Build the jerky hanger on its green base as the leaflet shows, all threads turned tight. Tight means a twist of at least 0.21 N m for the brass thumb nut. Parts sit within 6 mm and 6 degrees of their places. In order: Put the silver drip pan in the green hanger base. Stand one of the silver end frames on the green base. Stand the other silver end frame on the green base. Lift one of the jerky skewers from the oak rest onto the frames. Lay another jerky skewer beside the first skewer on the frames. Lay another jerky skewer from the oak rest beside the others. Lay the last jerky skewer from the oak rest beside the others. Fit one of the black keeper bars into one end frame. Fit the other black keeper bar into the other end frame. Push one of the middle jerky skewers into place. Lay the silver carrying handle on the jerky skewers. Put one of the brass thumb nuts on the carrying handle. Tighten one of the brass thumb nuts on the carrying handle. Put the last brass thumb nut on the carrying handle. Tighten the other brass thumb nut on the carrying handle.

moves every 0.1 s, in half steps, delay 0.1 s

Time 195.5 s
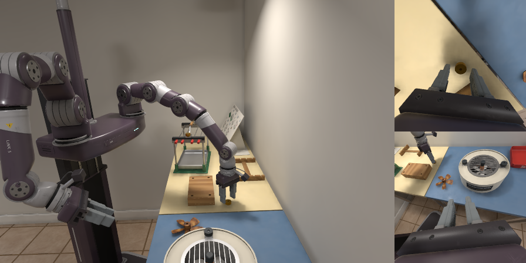C518 R433607390572564527535499406026e388505397 L524656476499600500418500442048e480551503

L498512504
L500506502
hold
hold
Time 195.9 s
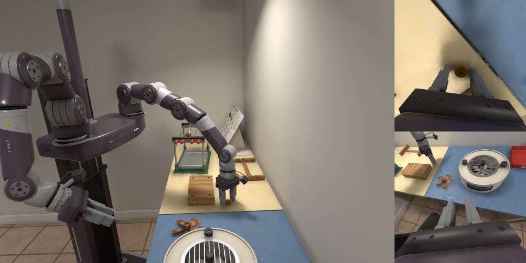C518 R433607390572564527535499406026e388505397 L524658476500600500418500443048e480555503

L498498502
L498498502500500500460
L498498502500500500460
L498498502500500500470
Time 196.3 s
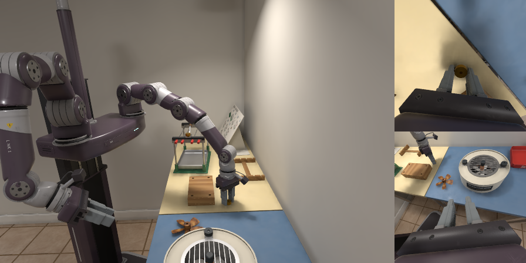C518 R433607390572564527535499406026e388505397 L524658476500600500418500443027e480555503

hold
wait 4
L498478502500498500500
L500458508
L505440526500496500500
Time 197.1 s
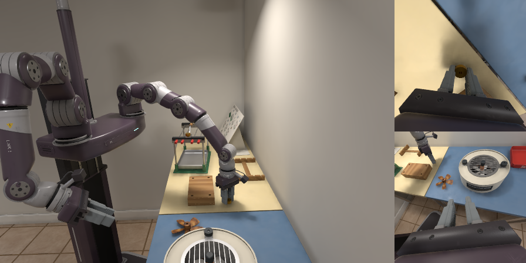C518 R433607390572564527535499406026e388505397 L524656476500600500418500442027e480553503

L510434548500494500500
L513442576500492502500
L513456596500490502500
L512466606500488502500
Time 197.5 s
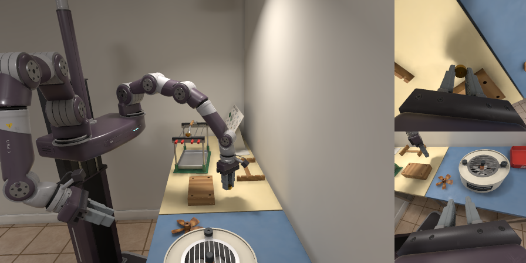C518 R433607390572564527535500406026e388505397 L527644488500600499421500439027e483538508

L510472608502486500500
L504474610502486500500
L498472608502486500500
L496470608502484500500
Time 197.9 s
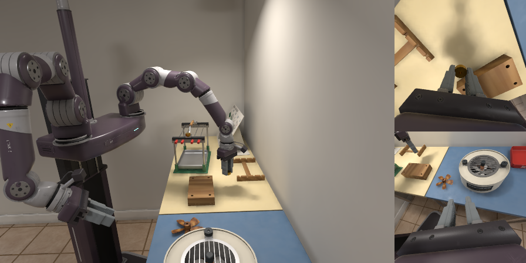C518 R433607390572564527535499406026e388505397 L528639507500600499427500432027e486528521

L492470606502482502500
L488468606500482502500
L484464607500484500500
L482462607502482500500
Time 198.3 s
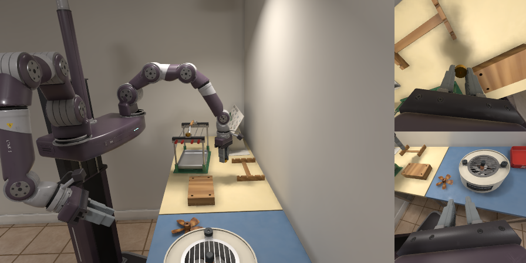C518 R433607390572564527535499406026e388505397 L527632533500600499437500422027e485519535

L479462603502482502500
L477460601502482502500
L475458601502482502500
L473458601500482500500
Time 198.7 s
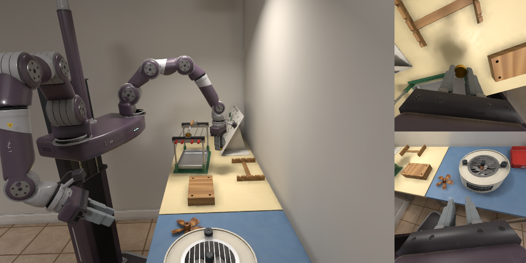C518 R433607390572564527535499406026e388505397 L522623554500600500448500415027e482511549

L471456601500482500500
L467456599502482502500
L467454597502482502500
L467452595502482500500
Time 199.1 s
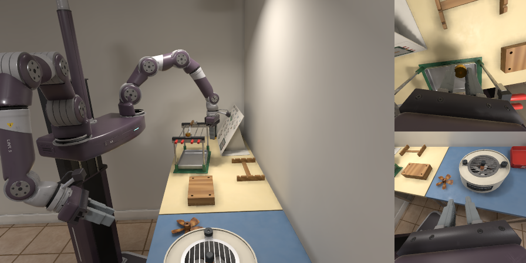C518 R433607390572564527535499406026e388505397 L517615573500600499458500409027e476504561

L463452593502482500500
L459450591500484502500
L457448590500484502500
L457448590502484500500
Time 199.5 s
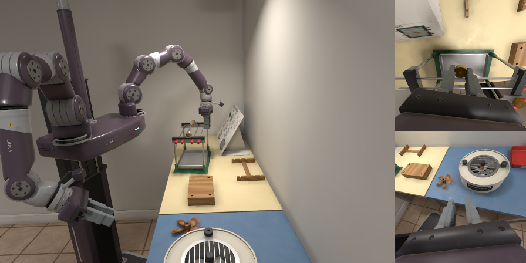C518 R433607390572564527535499406026e388505397 L508604595500600499471499404027e467497571

L453446590502486500500
L451448586500488502500
L447452586500488502500
L447464582502488502500
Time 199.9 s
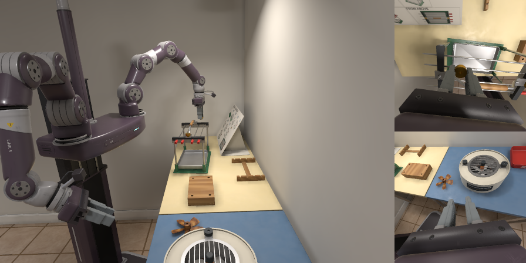C518 R433607390572564527535499406026e388505397 L498593613501600499481500402027e458492579

L448480572502490500500
L462506553500494500500
L475528533500496502500
L486534514502496502500
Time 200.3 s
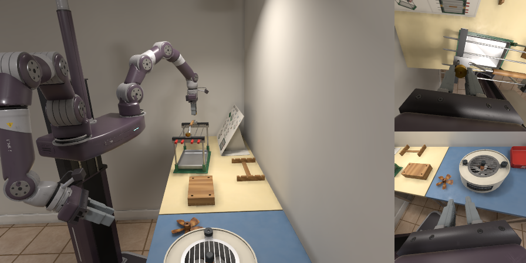C518 R433607390572564527535499406026e388505397 L489592627500600499487499401027e452491586

L496526504
L498512500
hold
hold
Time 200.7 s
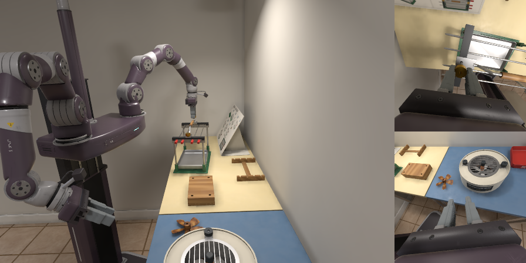C518 R433607390572564527535499406026e388505397 L488597628500600500489500401027e453495588

hold
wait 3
L500498498
L498498496
hold
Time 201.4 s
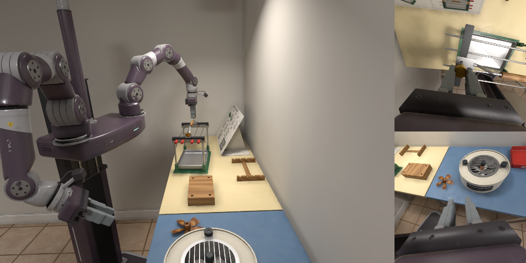C518 R433607390572564527535499406026e388505397 L488596628500600500489500401027e453495588

hold
hold
L502500498
L504504496
L504506496
